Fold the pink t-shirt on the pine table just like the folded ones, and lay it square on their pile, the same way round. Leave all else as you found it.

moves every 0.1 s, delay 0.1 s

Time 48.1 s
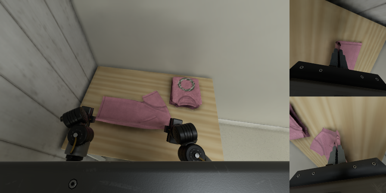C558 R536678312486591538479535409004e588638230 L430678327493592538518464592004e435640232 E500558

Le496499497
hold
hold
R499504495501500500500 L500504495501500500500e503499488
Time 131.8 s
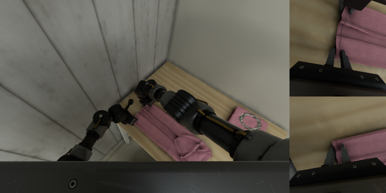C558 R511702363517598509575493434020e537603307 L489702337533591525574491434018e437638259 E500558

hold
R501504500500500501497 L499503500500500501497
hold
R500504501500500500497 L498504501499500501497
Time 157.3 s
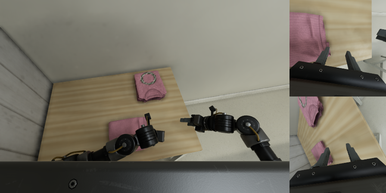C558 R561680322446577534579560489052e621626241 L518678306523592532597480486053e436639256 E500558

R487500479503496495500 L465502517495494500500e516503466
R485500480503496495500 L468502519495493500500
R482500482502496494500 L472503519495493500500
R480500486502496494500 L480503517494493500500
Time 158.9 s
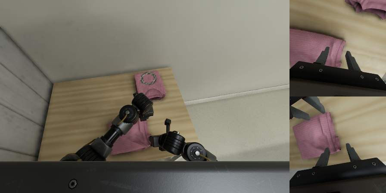C558 R519684302474591534596522516052e598636243 L501684331498599510598501517053e454635267 E500558

R489502497 L505501502
L501499499
hold
hold
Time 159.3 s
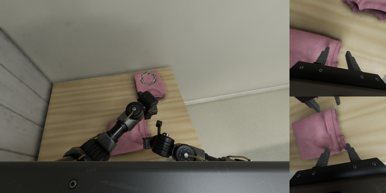C558 R512686300479592534597515518052e596635255 L505685332493599508598505520053e457633270 E500558

hold
hold
R500499501 L500501501
L500500501
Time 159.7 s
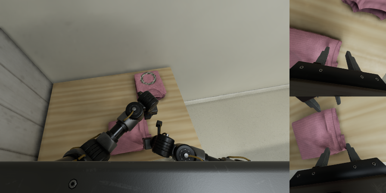C558 R512686300479592534597516519052e596635254 L505685332494599508598505519053e457633270 E500558

hold
hold
hold
R500506502500500500508 L499507500500500503507
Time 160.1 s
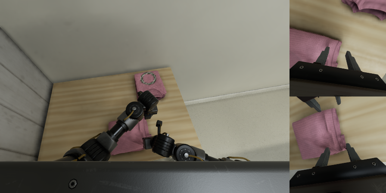C558 R512685300479592534597516519052e596636254 L505685333494599508598505519053e457633271 E500558

R499512502501500500500 L498513499501500505500
R499516502 L498516499502500505500
R499516503 L499516499502501505500
R499515502 L499516499501501505500
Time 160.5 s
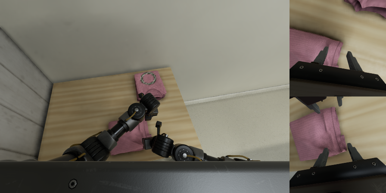C558 R511689301479591535597516519060e596635256 L505690333488599509598510520060e456632273 E500558

R499514502501500500500 L498515499501500504500
R499512501 L499512499501500503500
R500511500 L500511499
R499509500 L500510500
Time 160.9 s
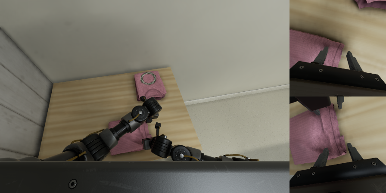C558 R511695302479591536597515519060e595635257 L504696332482598511597516519060e457631275 E500558

R500509500 L500509500
R500509500 L500509500
R500509500 L500508500
L500505500
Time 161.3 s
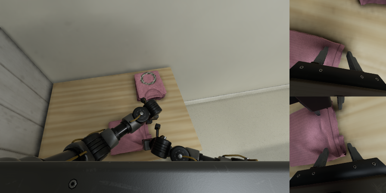C558 R511699302479591536597515519060e595636256 L504700332482598511597516519060e457631276 E500558

hold
hold
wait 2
R500500499 L500500499
hold
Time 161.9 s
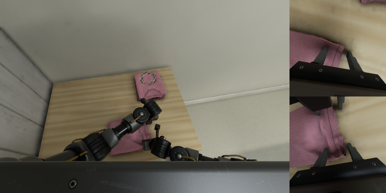C558 R511701302479591536597515519060e594636256 L504701332482598511597516519060e458631276 E500558

R500500499 L500500499
hold
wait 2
R497501499500500500496 L497501499500500500496
R494501499 L494501499
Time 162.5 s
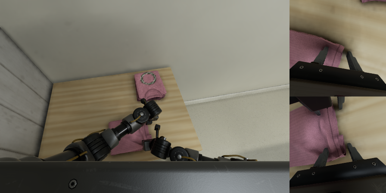C558 R511701301479591536597515519060e594636256 L504701332482598511597516519060e457631276 E500558

R492501498 L491502498
R492502499 L491502498500500500496
R495501499500500500496
L497502500500500500496
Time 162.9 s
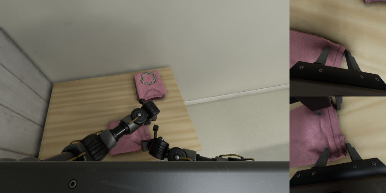C558 R509701301479591536597515519057e592636257 L502702332482598511597515519052e455632275 E500558

R498501500500500501496
L499501500500500500496
R500501501500500500496
L499501501500500500496
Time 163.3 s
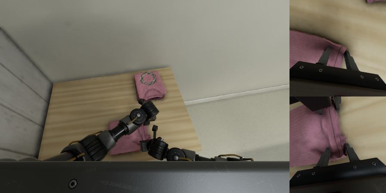C558 R508701301479591536597515519049e592636257 L501702331483598511597515519045e454632274 E500558

R500501501500500500496
L500501501500500500496
R500500500500500500496
L501501500500500500496
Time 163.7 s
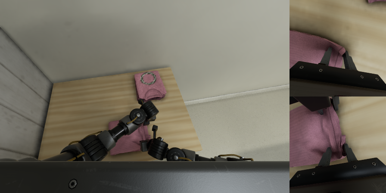C558 R508701301479591536597515519041e592636257 L501702331482598511597515519037e455632274 E500558

R500500500500500500496
hold
R501501500
hold
hold
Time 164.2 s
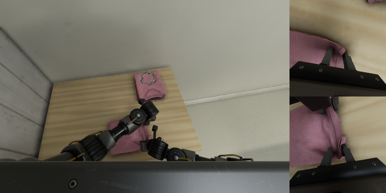C558 R508701301478591536597516519034e592636257 L501702331482598511597516519034e455632274 E500558

hold
R499501500500500500497 L499502500500500500497
R498502500 L498502500
R498502500 L498503500
R499502500500500499497e499500504 L498503500500500500497
Re500500504
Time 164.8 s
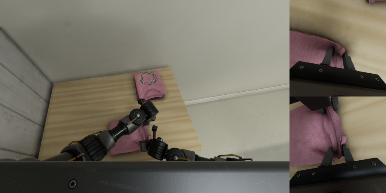C558 R507701301478591536597516519031e591636257 L501702331482598511597515519032e454632274 E500558

R501502501499500499497 L499502500500500500497
hold
R501502500500500500497 L500502500500500500497
hold
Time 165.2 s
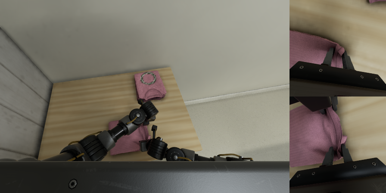C558 R507701301478591535597516519026e591636258 L500702331482598511597515519028e454632274 E500558

R501502501500500500497 L500502500500500500497
hold
R501502500500500499497 L500502501500500500497
hold
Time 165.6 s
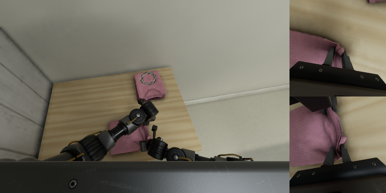C558 R507701301478591536597517519022e591636258 L500702331482598511597516519025e454632274 E500558

R501503500500500499497 L501503500500500499497
hold
R501502500499500499497 L500502500500500500497
hold
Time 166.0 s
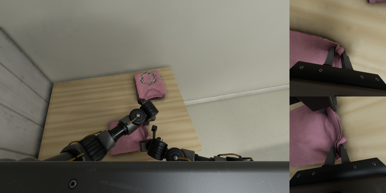C558 R507701301478591536597516519017e591636258 L500702331482598511597516519022e454632274 E500558

R502503501500500499497 L500503501500500499497
L501503500500500499500
R502503500500500500497 L500502500500500500497
R501503500
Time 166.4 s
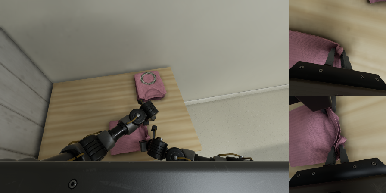C558 R507701301478591536597516519014e591636258 L500702331482598511597516519020e454632274 E500558

R501503500500500499497 L500503501500500499497
hold
L500503500500500500497
L500503500500500500500
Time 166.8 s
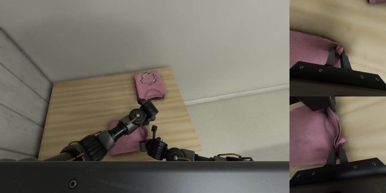C558 R507701301478591536597516519011e591636258 L500702331482598511597516519017e454632274 E500558

R502503500499500499497 L501503501500500500497
R502503500499500499507
R501503500499500500507 L501503500500500499497
hold
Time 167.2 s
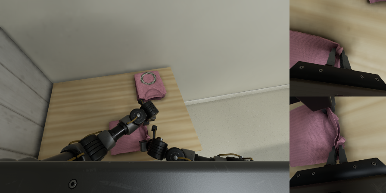C558 R507701301478591536597516519009e591636258 L500702332481598511597516519016e454632275 E500558

L500503500500500499497
R501503500500500499500
L501503501500500500497
hold
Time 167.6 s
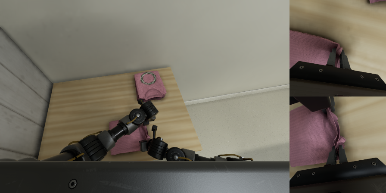C558 R507701301478591536597516519009e591636258 L500702331482598511597516519014e454632274 E500558

L501503500500500499497
R501503500500500499490 L500503500500500499494
L500503501500500499494
L500503501500500500495
